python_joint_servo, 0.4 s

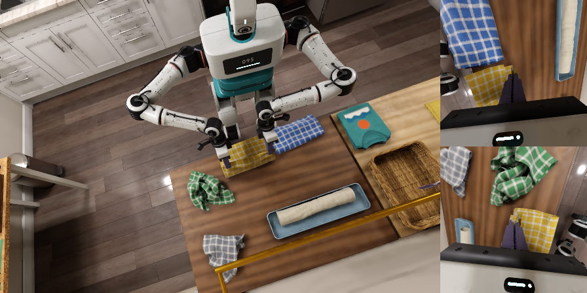R joints 106 49 -111 119 75 -68 -22, 484 -187 910, 36 4 -93, -93 -10 -36, 2. L joints 94 16 -99 107 71 -85 10, 462 22 901, 36 4 -93, 93 10 36, 2. Torso joints 342. Base. Camera 798 -135 1976, -36 -6 -93, 20 97 -14
right.servo_j([1.842, 0.847, -1.941, 2.073, 1.304, -1.182, -0.389])
right.gripper.move(0.002)
left.servo_j([1.647, 0.281, -1.725, 1.871, 1.234, -1.477, 0.169])
left.gripper.move(0.002)
torso.move(0.342)
base.move(0.000, 0.000, 0.000)

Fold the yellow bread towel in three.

right.servo_j([1.825, 0.966, -2.013, 2.353, 1.034, -1.188, -0.169])
right.gripper.move(0.003)
left.servo_j([1.627, 0.235, -1.781, 2.065, 1.097, -1.550, 0.418])
left.gripper.move(0.003)
